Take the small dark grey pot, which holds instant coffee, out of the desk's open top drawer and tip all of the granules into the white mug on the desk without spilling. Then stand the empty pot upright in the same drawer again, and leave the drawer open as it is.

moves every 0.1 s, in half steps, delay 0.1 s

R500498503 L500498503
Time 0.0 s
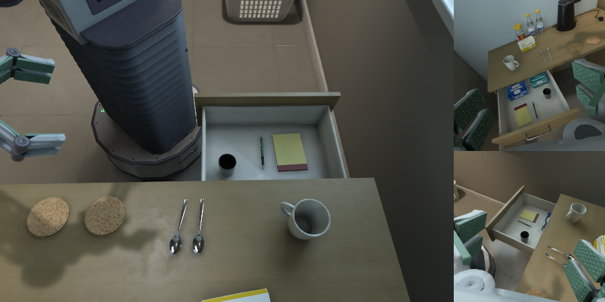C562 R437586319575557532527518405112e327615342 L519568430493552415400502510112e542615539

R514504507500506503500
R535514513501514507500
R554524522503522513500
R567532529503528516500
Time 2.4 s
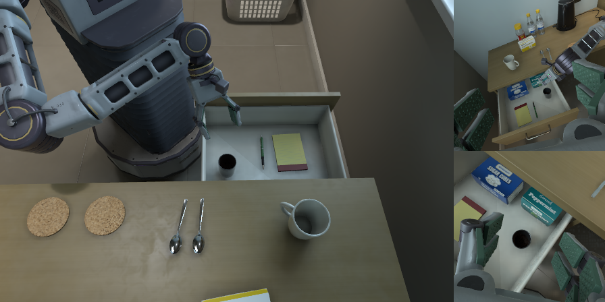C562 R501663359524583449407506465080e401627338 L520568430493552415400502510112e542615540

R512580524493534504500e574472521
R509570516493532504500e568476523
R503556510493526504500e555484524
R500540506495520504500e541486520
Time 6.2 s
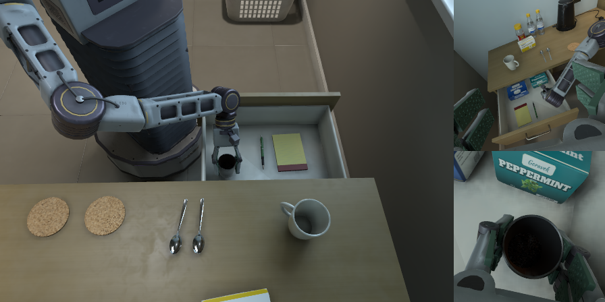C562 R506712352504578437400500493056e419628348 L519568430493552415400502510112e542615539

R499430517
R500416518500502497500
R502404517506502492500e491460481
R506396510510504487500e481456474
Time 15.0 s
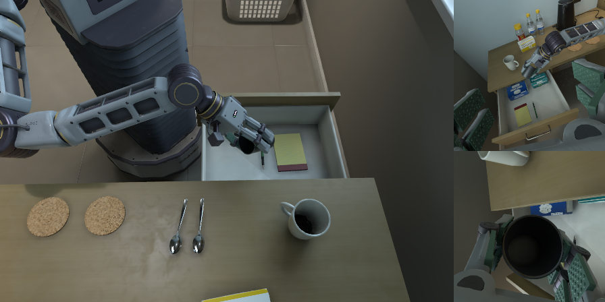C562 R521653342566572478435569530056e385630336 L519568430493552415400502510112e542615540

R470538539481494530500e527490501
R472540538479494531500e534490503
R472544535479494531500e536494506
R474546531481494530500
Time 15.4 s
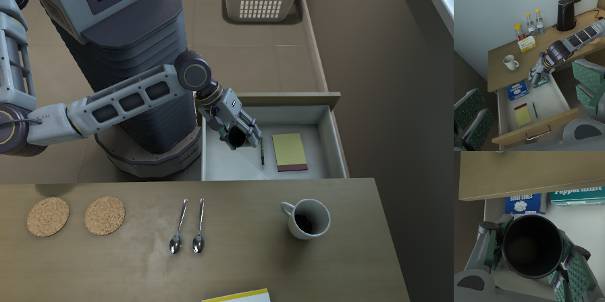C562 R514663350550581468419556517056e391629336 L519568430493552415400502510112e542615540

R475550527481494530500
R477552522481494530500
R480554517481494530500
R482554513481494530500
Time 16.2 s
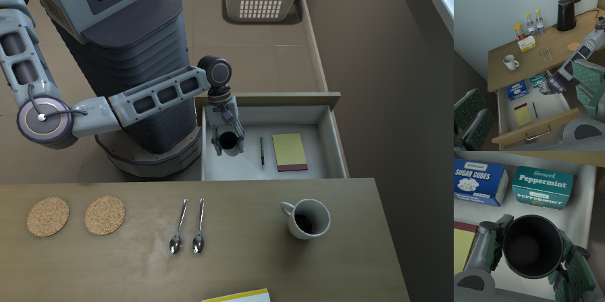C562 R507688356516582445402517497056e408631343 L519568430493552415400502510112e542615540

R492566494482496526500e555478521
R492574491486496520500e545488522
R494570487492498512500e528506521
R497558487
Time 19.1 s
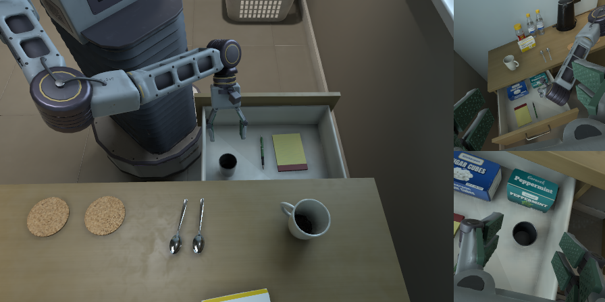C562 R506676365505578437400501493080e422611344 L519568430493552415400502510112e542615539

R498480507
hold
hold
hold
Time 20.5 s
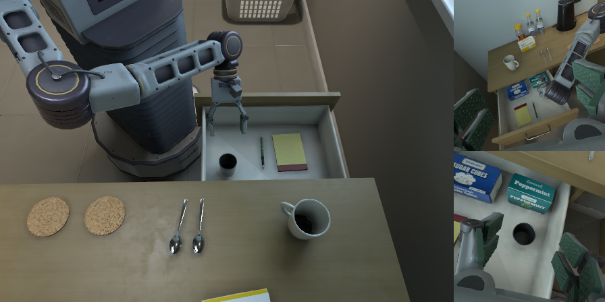C562 R506674365505578437400501493080e422609344 L519568430493552415400502510112e542615539

hold
hold
hold
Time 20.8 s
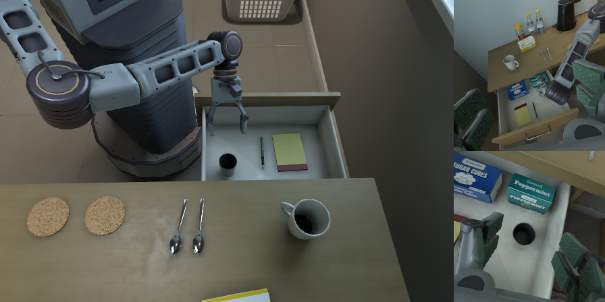C562 R506674365505578437400501493080e422609344 L519568430493552415400502510112e542615539

hold
hold
hold
hold
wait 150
done
